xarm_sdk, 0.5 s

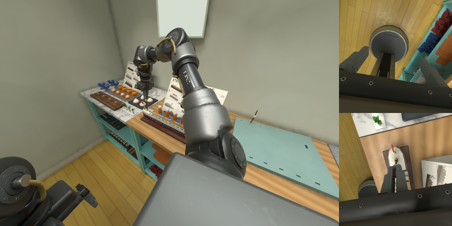R 557 -631 187, 16 -2 -99, -15 -99 0, 5. L 317 -20 189, 0 0 -100, 0 -100 0, 110. Base. Head -63 35. Camera 90 -79 552, 37 -73 -58, -89 -45 0
right.set_servo_cartesian([557.4, -631.4, 187.4, 180.0, -9.1, -8.7])
right.set_gripper_position(38)
left.set_servo_cartesian([316.7, -20.1, 189.2, -180.0, 0.0, 0.1])
left.set_gripper_position(850)
base.move(0.0, 0.0, 0.0)
head.move(-63.0, 35.4)

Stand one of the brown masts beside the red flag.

right.set_servo_cartesian([558.5, -631.5, 176.9, 179.9, -9.1, -8.7])
right.set_gripper_position(0)
left.set_servo_cartesian([316.5, -20.2, 189.2, -180.0, 0.0, 0.1])
base.move(-0.1, 0.0, 0.0)
